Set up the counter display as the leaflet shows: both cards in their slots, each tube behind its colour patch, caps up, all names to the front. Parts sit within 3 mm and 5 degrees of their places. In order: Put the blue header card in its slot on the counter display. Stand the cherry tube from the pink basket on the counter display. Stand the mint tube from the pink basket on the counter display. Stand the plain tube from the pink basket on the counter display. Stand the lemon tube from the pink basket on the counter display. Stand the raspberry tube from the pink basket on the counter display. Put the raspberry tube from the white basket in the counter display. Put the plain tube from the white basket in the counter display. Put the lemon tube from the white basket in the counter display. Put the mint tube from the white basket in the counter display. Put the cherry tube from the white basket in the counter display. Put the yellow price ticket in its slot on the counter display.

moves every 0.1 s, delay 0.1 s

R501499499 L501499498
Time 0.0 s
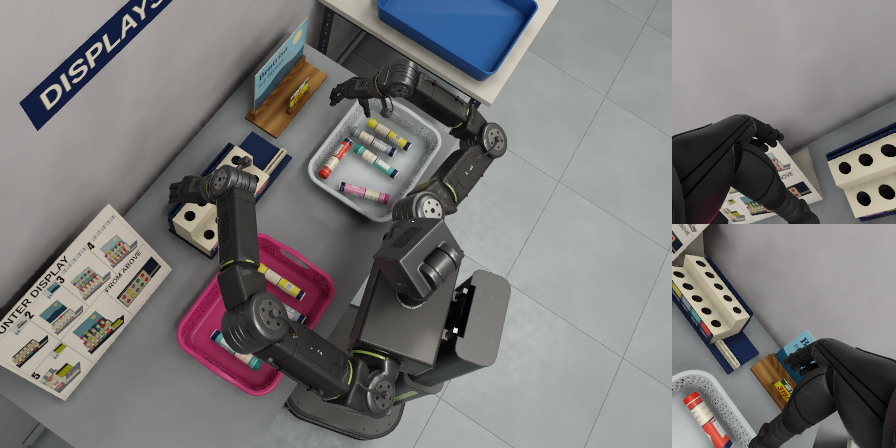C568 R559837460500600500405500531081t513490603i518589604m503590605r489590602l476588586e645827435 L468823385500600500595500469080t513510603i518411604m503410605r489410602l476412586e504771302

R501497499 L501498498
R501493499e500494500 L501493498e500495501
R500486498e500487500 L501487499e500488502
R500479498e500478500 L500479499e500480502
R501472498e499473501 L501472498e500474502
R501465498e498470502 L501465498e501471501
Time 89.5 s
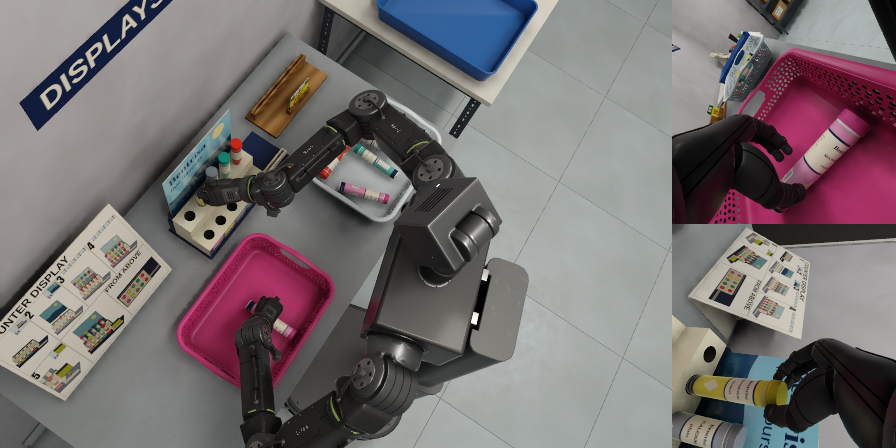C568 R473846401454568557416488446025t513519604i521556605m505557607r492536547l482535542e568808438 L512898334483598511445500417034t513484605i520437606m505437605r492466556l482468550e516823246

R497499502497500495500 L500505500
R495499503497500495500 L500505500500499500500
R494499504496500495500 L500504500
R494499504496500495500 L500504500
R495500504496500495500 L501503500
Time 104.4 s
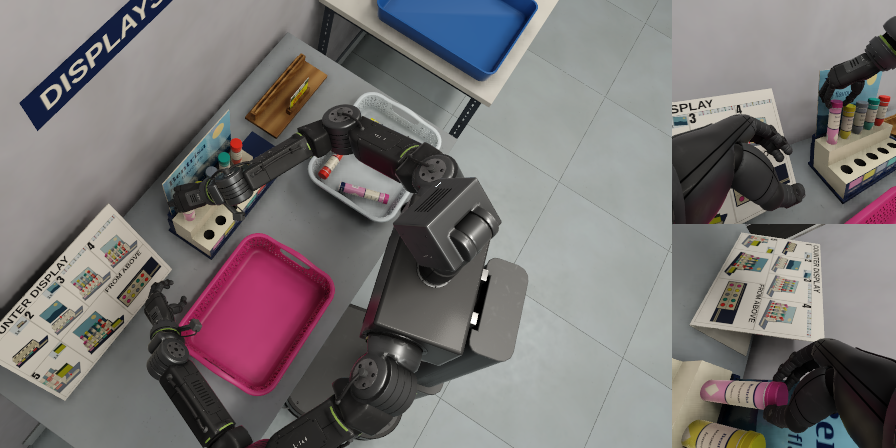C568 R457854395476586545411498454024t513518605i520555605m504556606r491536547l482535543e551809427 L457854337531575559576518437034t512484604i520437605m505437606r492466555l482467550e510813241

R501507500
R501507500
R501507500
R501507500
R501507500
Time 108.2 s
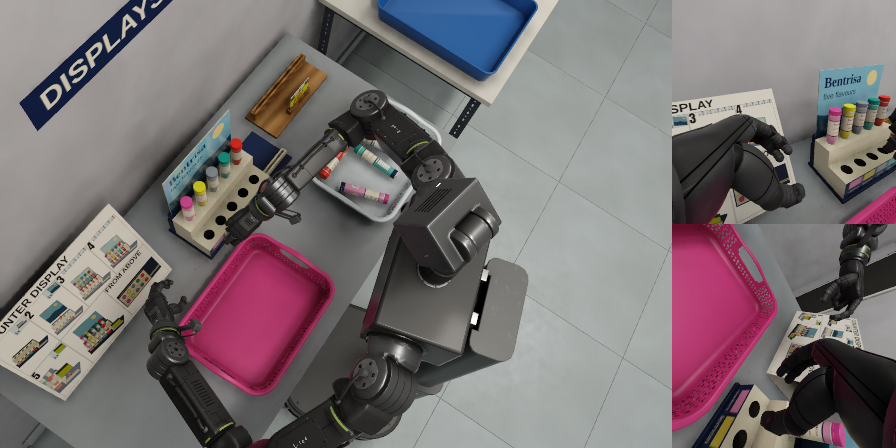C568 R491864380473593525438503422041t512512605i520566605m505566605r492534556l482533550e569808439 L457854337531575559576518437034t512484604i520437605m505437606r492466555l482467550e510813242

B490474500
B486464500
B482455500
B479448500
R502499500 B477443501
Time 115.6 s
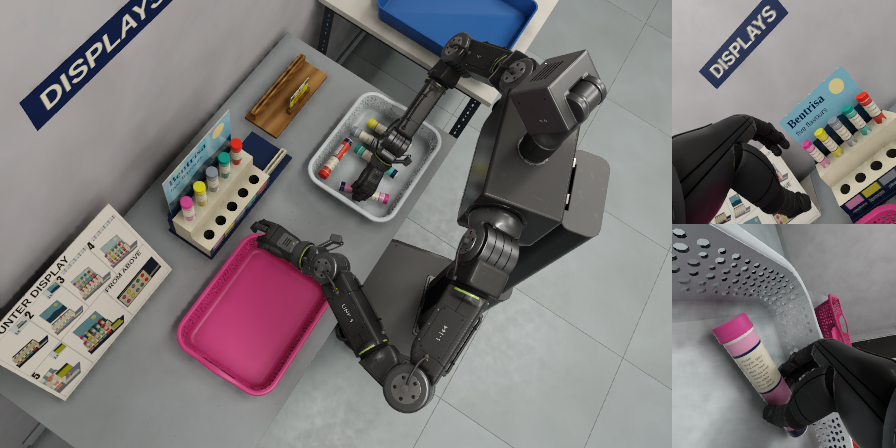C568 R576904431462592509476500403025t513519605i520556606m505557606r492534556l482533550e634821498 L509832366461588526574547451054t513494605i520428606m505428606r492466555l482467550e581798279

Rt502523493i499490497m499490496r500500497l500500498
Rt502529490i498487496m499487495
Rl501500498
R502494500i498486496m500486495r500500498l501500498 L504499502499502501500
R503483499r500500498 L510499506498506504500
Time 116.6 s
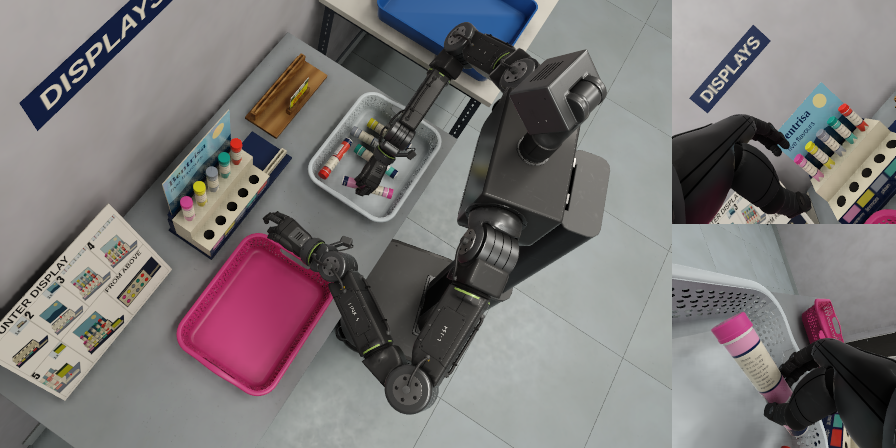C568 R576890431467594508474499403022t513521605i520555606m506556606r492533550l482533545e634814503 L517832372455585528557552436054t513494605i520428606m505428606r492466555l482467550e583797278

R494465500493507483500r500501498l500501499e476472511 L533499522493522514500
R493473499493507482500 L533499522493522514500
R491478500492508481500 L533499522494522514500
R490481500492508481500 L533498522494523514500
R490484501492508481500 L533499522494523513500
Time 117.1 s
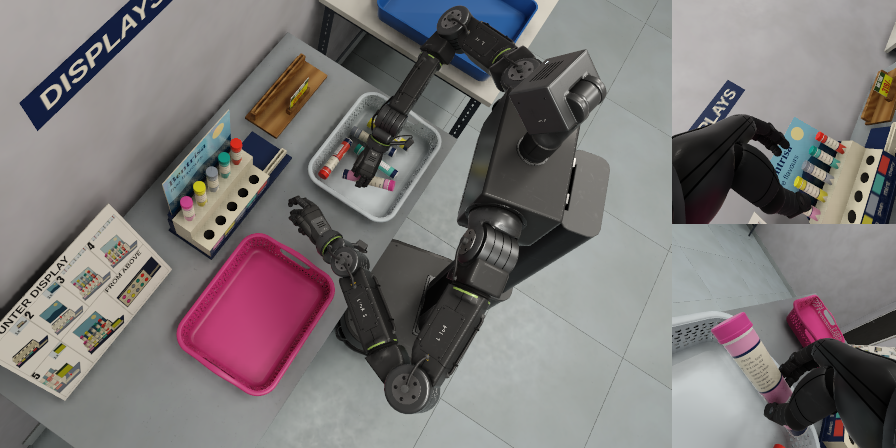C568 R574879431491600501464498407022t513521605i520555606m506556606r492534548l482534544e625805506 L528831381449579535526553419054t513494605i520428606m505428606r492466555l482467550e582797278

R490485501493508482500r499501499l500501499 L533499522494522513500
R491486501493508482500 L533499522494522514500
R491487501493508482500 L533499522493522514500
R491487500492508481500 L533499523493522514500
R491488501492508481500 L533499523493522514500
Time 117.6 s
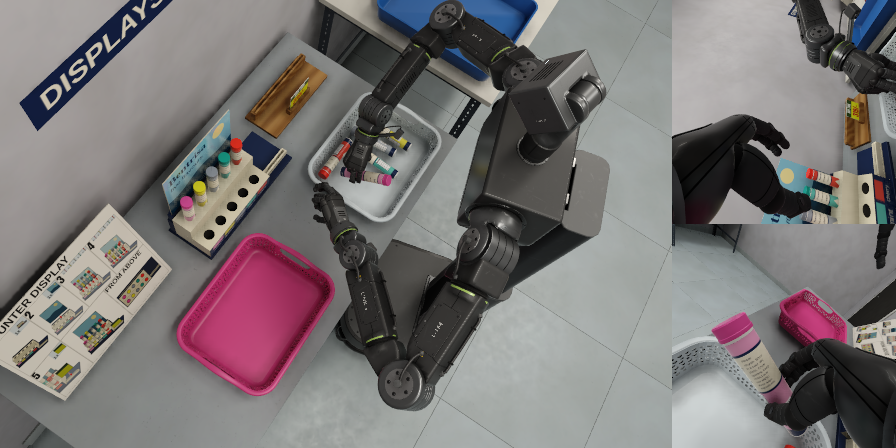C568 R571874431515598492454500411022t513521605i520555606m506556606r491535547l482535543e619801505 L540831390446572543491546412054t513494605i520428606m505428606r492466555l482467550e578796280

R490488501492509481500 L532499522494523513500
R490489501493508482500 L532499522494523513500
R490489501493508482500 L532499522494523513500
R491489501493508482500 L532500523493522514500
R491490500492508482500 L532500523493522514500
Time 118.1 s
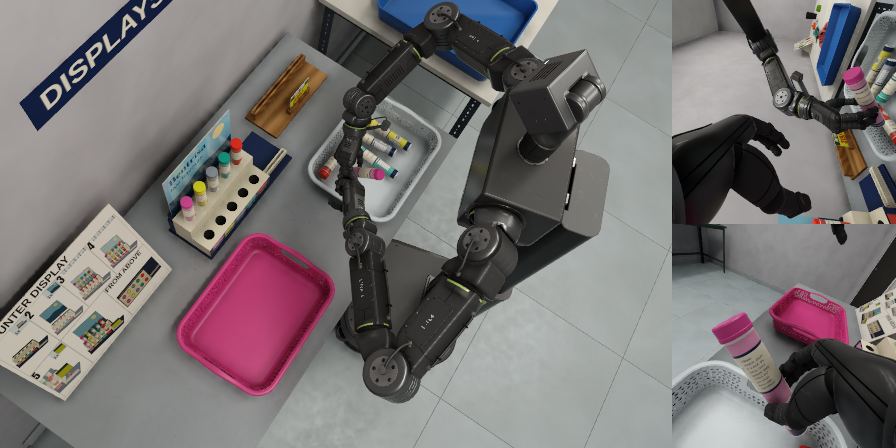C568 R567870431538590480445504417022t513521605i520555606m506556606r491535547l482535543e615802503 L552831400448567553458534416054t513494605i520428606m505428606r492466555l482467550e570793285

R492490501492508482500 L532501523493522514500
R492491501493508483500 L532501523493522514500
R493490500494507484500 L531502524493522514500
R494491500495507486500e490500494 L531503524493522513500
R495489499495506487500 L529505524493521513500
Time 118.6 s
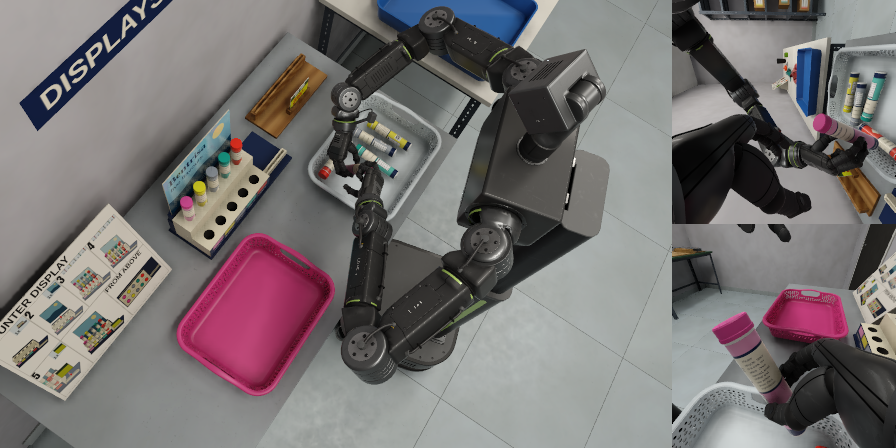C568 R565866431554577468438511422022t513521605i520555606m506556606r491535547l482535543e612803501 L564831409452563562431516430054t513494605i520428606m505428606r492466555l482467550e558789296

R497488498496505490500t504528489r500501500 L526507524494520512500
R499488498497503493500 L519512523495517510500
R500491498498502496500 L512518522496513507500
L506519518
Rt502527490i498486495m499486494 L503514511498504502500
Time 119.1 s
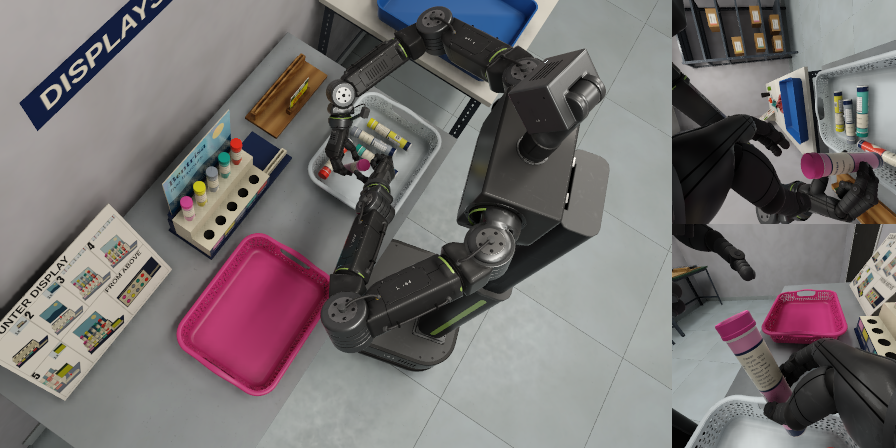C568 R564862430560570462436514424022t514521604i520556606m506556606r491536547l482535543e611802500 L570836419458561567416502446054t513494605i520428606m505428606r492466555l482467550e548786310

L502507505
hold
hold
hold
hold
L498505502501501500500t500495500i500505500m500506500
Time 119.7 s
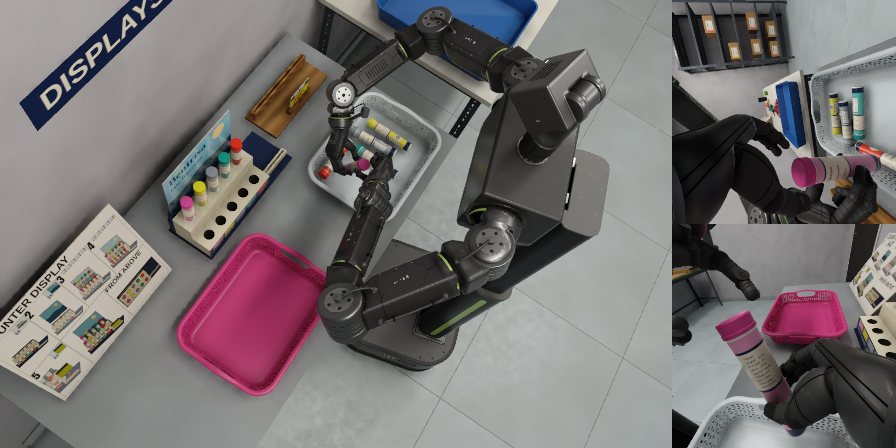C568 R564862430560570462436514424022t514521604i520556606m505556606r491536547l482535543e611802500 L570838420459562567415501447054t513494605i520428606m505428606r492466555l482467550e547787312

L495510503502502499500t500489500i500511500m500511500
L495512504503502499500t500489500i500511500m500512500
L497511503502502499500t500489500i500512500m500513500
Lt500490500i500512500
Lt500490500i500506500m500504500
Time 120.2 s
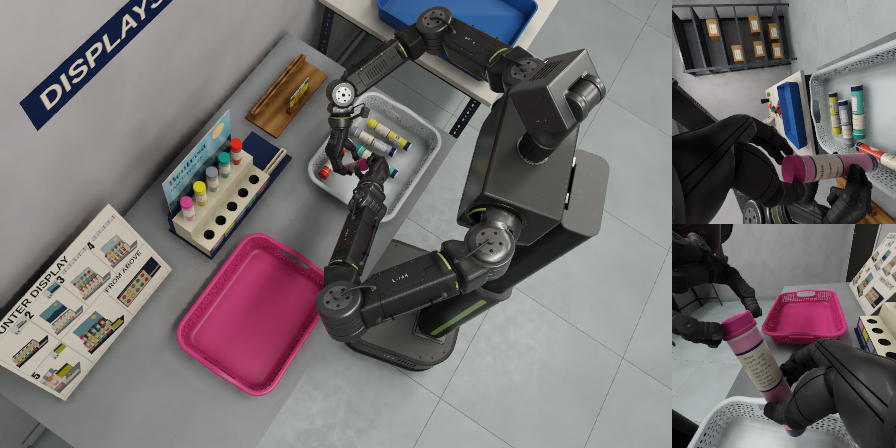C568 R564862430560570462436514424022t513521604i520556606m505556606r491536547l482535543e611802500 L569842421461560570414503449027t512482605i520442606m505443606r492466555l482467550e547788313

L500501500t501495499i500502499m500503498
Lt502487496i499505497m500507496r500500498l500500498
Lt503480493i498510496m500511495
Lt503479493r500500497l501500498
Ll501500498
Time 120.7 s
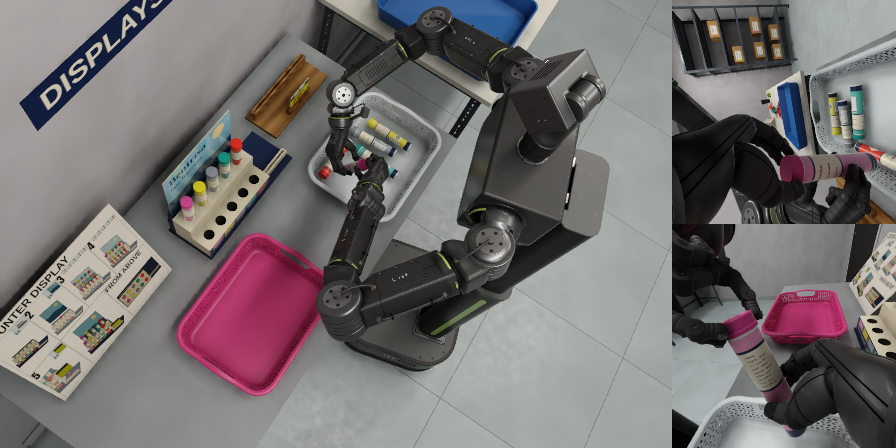C568 R564862430560570462436514424022t513521604i520556606m505556606r491536547l482535543e611802500 L568842421461560570414503449025t513480604i520443605m505443605r492466553l483467548e547788314

Lt502481494r500500498
Rt501521494i499489497m499490496 Lr500500498l500500498
Rt500507498i500496499m500496499 Lr500500498l500500498
R500498500t500499500i500501500m500501500
Rt500499500i500501500 Lr499500498l500500498
R499497501t500499500i500502500m500502500
R497494503t501498500i500502500m500502500
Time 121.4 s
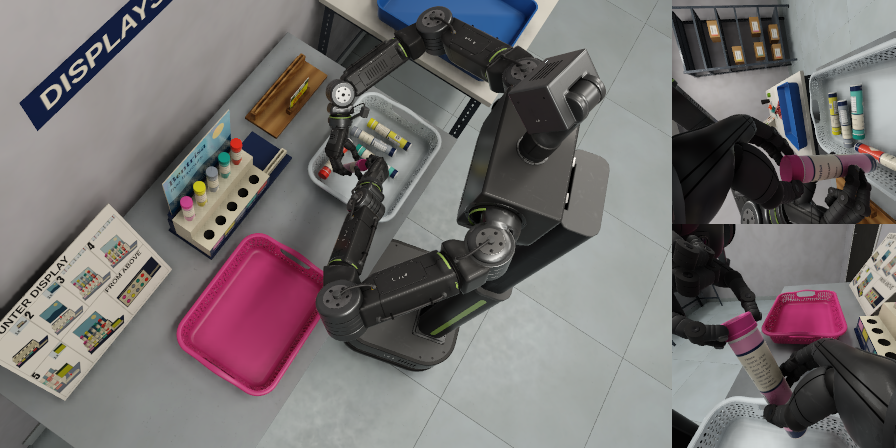C568 R564862430560570462436514424027t513519605i520558606m505558606r491536547l482535543e611802500 L568842422461560570414503449025t513480604i520443605m505444605r492466549l482467544e547788314

R494490506t501495500i499506500m500505500r500499501l500499501 L501500499r500499499l500499499
R493487512501499502500t500496500i500504500r500498503l500500502 L497504494501496499500
R494486518502498505500t499499500i500502499m500503499r500499505l500499503 L491508488501491498500
R500490523504497508500m500500499r500499504l501497503 L480509482502485497500
R508496525505496511500l501498504 L470508479503480496500r500499499l500499499
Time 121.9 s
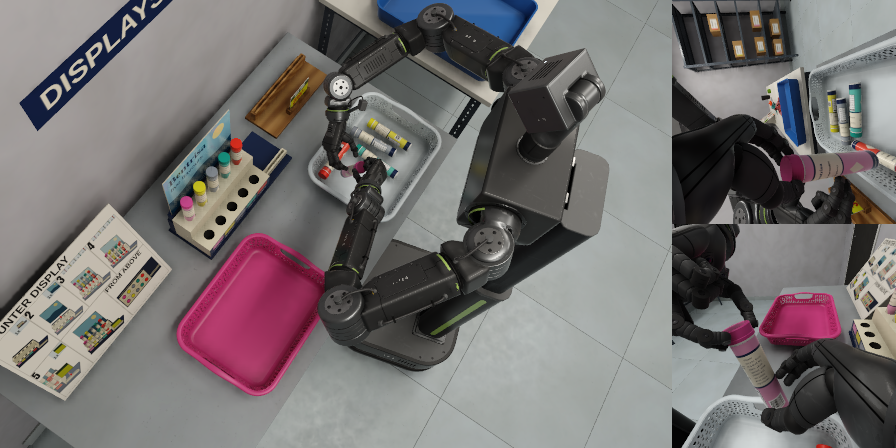C568 R561858434559572463436513424035t513515605i520563605m505563605r491534551l481534545e611800501 L567844420459561568417505445025t513481604i520443605m505444605r492465548l482466543e549790312

R516503526506496512500r500500502 L462506477503476495500
R521508526507495513500r500500502l500501502e525490517 L456505477503474494500
R523511526507495513500l500500501 L453504477503473494500
R524513525507495514500r500500502l500500501 L451504477503473495500
R525514525507495514500 L451503477504473495500
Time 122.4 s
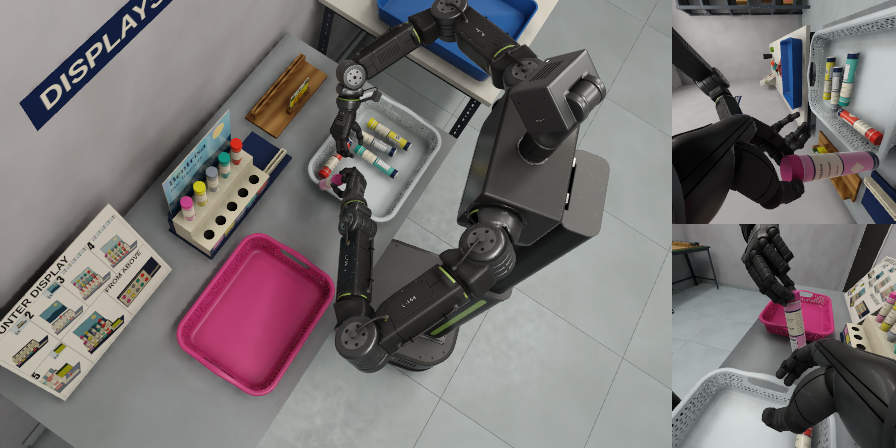C568 R567861446546585474439508421034t513516605i520563605m505563605r491534554l482533549e621796508 L549846410443562553441514420025t513480604i520443605m505444605r492464547l482465542e561800298

R526515524507495514500 L451503478504473495500
R526515524507495514500 L451502478504473495500
R526516524507495513500 L450502478503472495500
R527517524507495513500 L449502479503472494500
R527518524507495513500 L449502479503472494500
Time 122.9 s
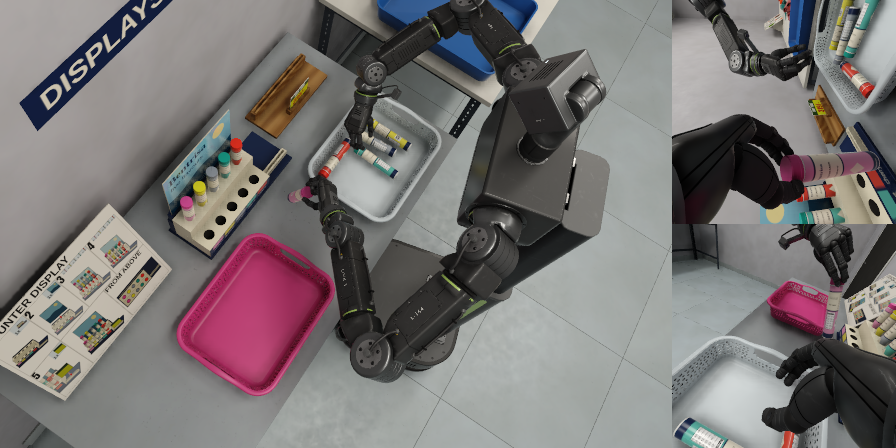C568 R576868456530594484443504418034t513516605i520563605m505563605r491534555l482533550e634794513 L529848401432565533474521406025t513480604i520443605m505444605r492464547l482465542e569807294

R527519523506495514500 L449502479504473494500
R527520523506495514500 L449502480504473495500e504514508
R527521523507495514500 L449502480504473495500
R527522522507496513500 L449502480503472495500
R525524521507496512500 L448502480503472494500
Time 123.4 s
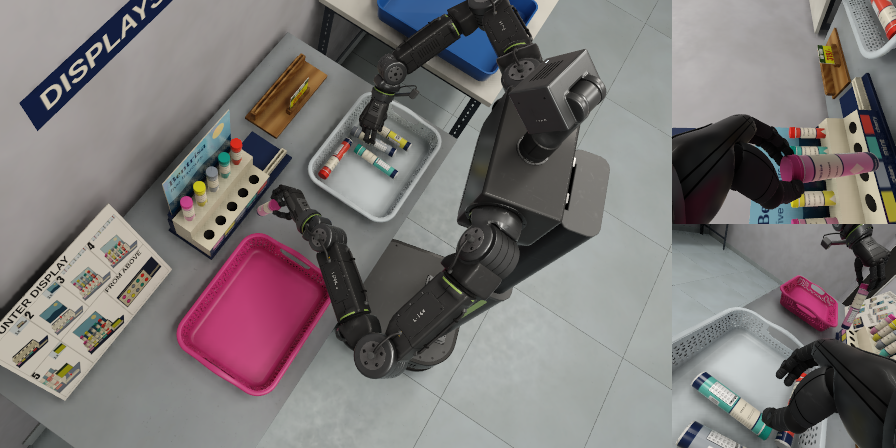C568 R585876465513599494448501414034t513516605i520563605m505563605r491534555l482533550e646792515 L509849392430570512510526404025t513480604i520443605m505444605r492464547l482465542e570812297

R523526519506496511500 L448503481503473494500
R519527515505497509500 L448504482503473494500
R515528512503498507500 L449505483503474495500
R510526507502498505500 L452506485503476495500
R506525504 L456508488503479496500
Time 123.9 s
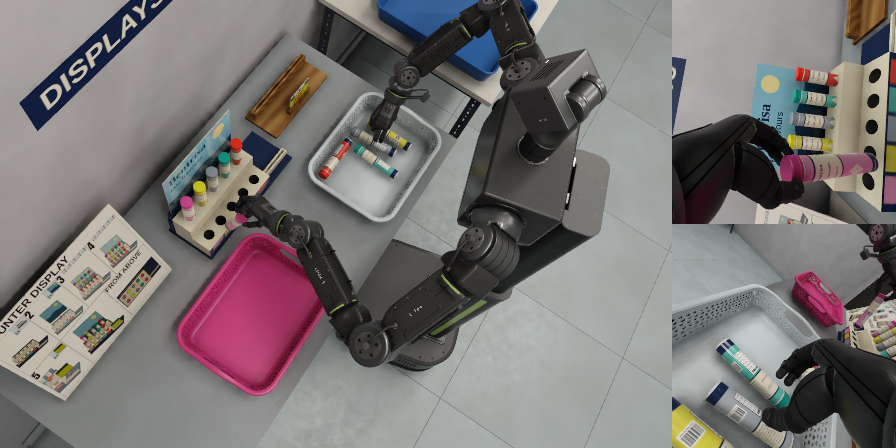C568 R592886471501600499451500413034t513516605i520563605m505563605r491534555l482533550e651793515 L490851384435576491544527414025t513480604i520443605m505444605r492464547l482465542e568817305

R503522502 L464513494502484497500
R502518501501500501500e493509497 L472516499
R501512500 L483513502501494500500
L491507502
hold
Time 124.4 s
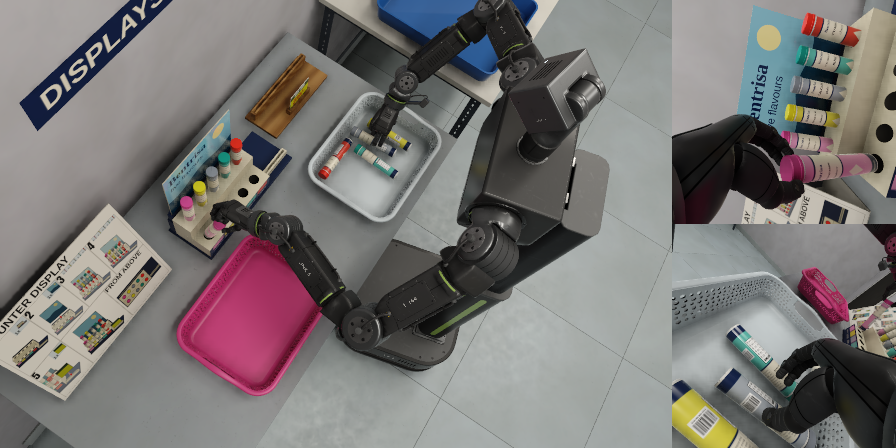C568 R592893472500600500452500412034t513516605i520563605m505563605r491534555l482533550e649797514 L479857383439578483557527422025t513480604i520443605m505444605r492464547l482465542e565820314

R501500499 L500500500500500500500
hold
hold
hold
hold
hold
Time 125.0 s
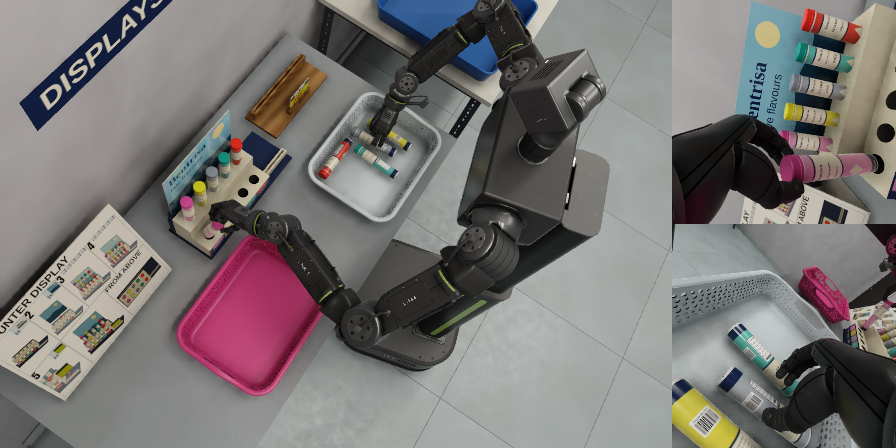C568 R592893472500600500452500412034t513516605i520563605m505563605r491534555l482533550e649797514 L478857383440578483557527422025t513480604i520443605m505444605r492464547l482465542e565820314

hold
R501499498
hold
hold
R500499499
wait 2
R501501500 L501500500
R501503500 L500501501
R501505499 L500503501
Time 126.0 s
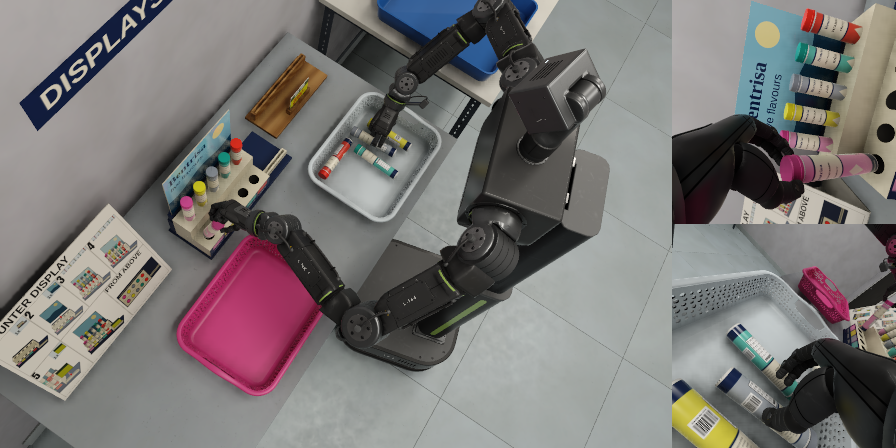C568 R592894472500600500452500412034t513516605i520563605m505563605r491534555l482533550e649797514 L478857383440578483557527422025t513480604i520443605m505444605r492464547l482465542e565820314

R500506499 L500505501
R500507499500499500500 L501505500500499499500
R501507500 L502503499499499498500
R501507500 L502500498498500497500
R501507500 L501498499497500496500
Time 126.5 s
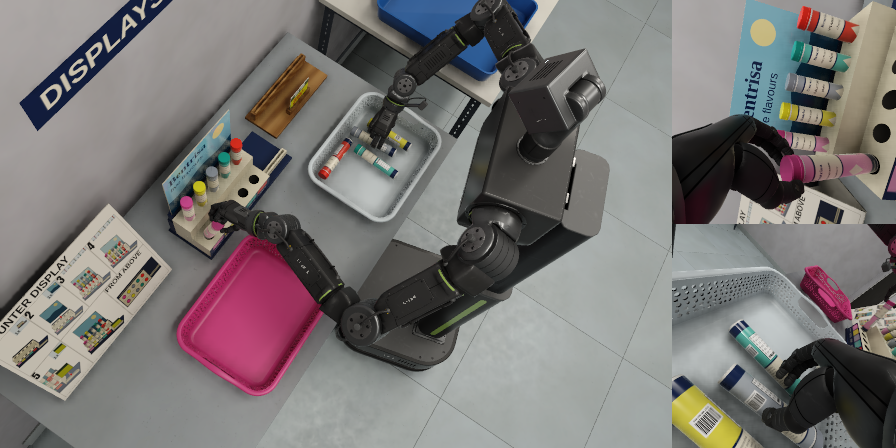C568 R592896472500600500453500412034t513516605i520563605m505563605r491534555l482533550e648799513 L478859383441579482558525423025t513480604i520443605m505444605r492464547l482465542e565821315

R501506500 L500498500497500495500
R501506499 L497499502497500495500
R501505499 L495500503497500495500
R501504499 L494500504497500495500
R501504500 L494499504497500495500
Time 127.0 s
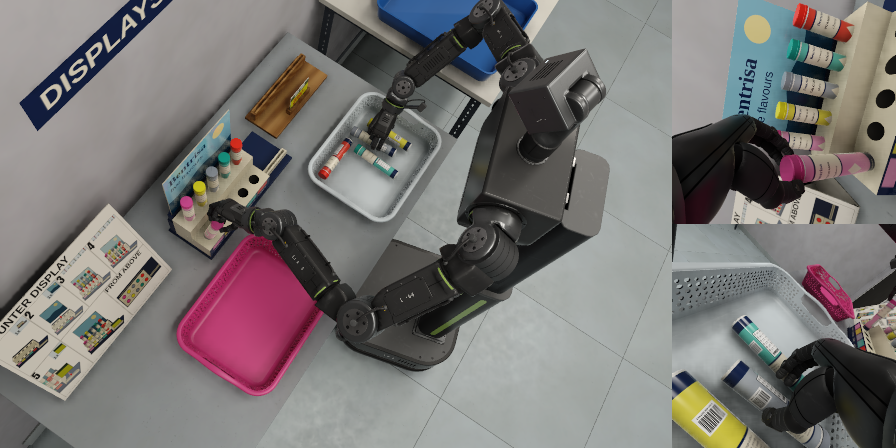C568 R592899472500600500453500412034t513516605i520563605m505563605r491534555l482533550e648801512 L477859384446581479559519422025t514481604i520443605m505444605r492464547l482465542e562818317

R501503500 L494500504497500495500
R500503499 L494500504497500495500
R500503499 L494500503497500496500
R500504499 L495501504497500496500
R501504499 L495501504497500496500
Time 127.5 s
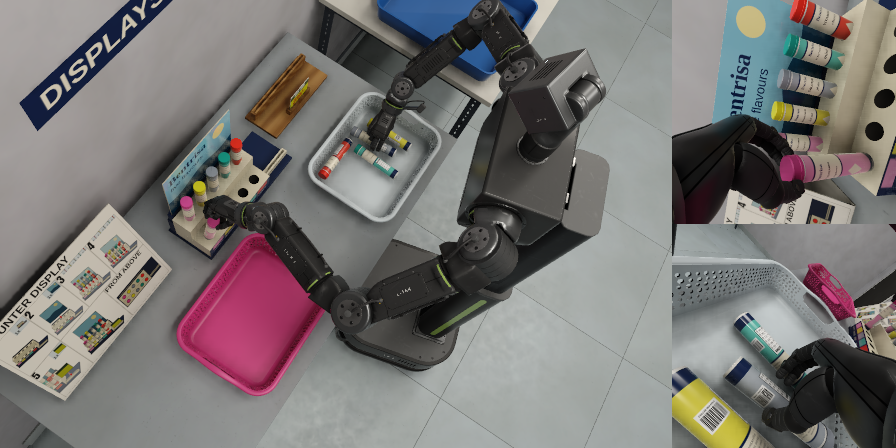C568 R592900472500600500453500412034t513516605i520563605m505563605r491534555l482533550e647802512 L475860385451584475560512421025t514481604i520443605m505444605r492464547l482465542e559816321

R501504499 L495501504497500496500
R501504499 L495502504497500496500
R501504499 L495502503498500496500t500481495r500499500
R501505499 L495503503498500496500
R501505499 L495502503498500497500
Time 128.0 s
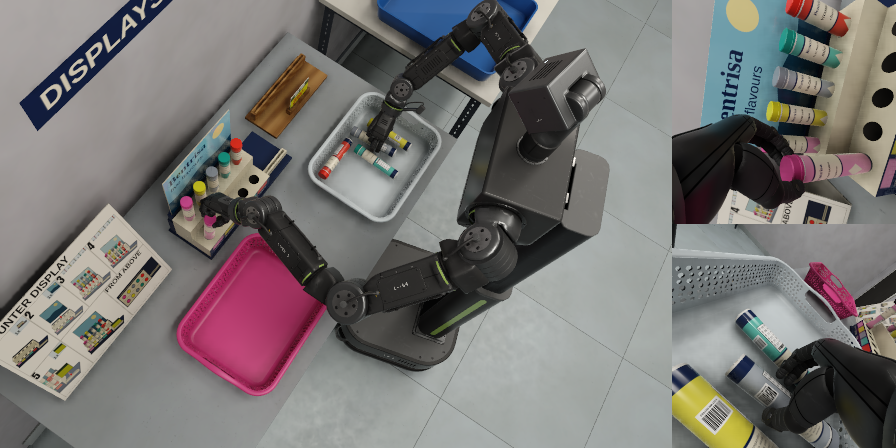C568 R592902472500600500453500412034t513516605i520563605m505563605r491534555l482533550e647803511 L472861387456585472561505421025t513481604i520443605m505444605r492464547l482465542e556814326

R501505499 L495503503498500497500
R501504500 L496504503498500497500
L496504503498500497500
R501501499 L497505502
Rm500501500 L498506500499500498500
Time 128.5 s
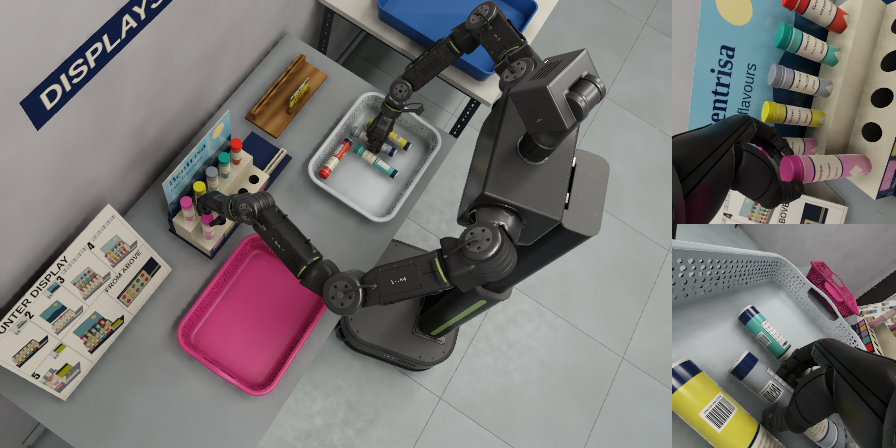C568 R592904472500600500453500412034t513516605i520563605m505562605r491534555l482533550e647804511 L470863388460586470561501421025t513481604i520443605m505444605r492464547l482465542e554813331

L500506500
L501506499
L501507499
L501507499
L501507499
